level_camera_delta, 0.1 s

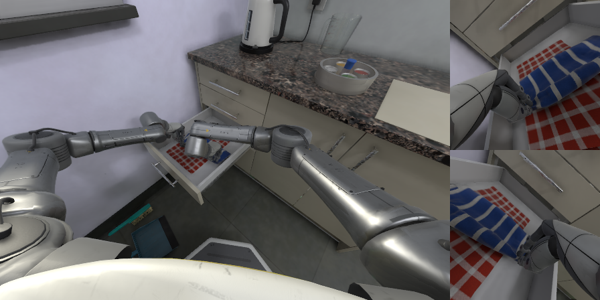R -65 648 475, 0 100 0, 56 -1 83, 0, tips 17 40 134, 25 53 135, 6 52 136, -11 52 132. L -258 649 605, 0 100 0, -55 0 -83, 0, tips 17 -41 134, 25 -53 135, 7 -52 136, -11 -52 132. Base. Camera 1164, 0 77 63, 100 0 0

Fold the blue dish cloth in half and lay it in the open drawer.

R491513486500500500500t501514495i497491496m500495497 L490514486500500500501t501486495i498509496m499506497 B500500500
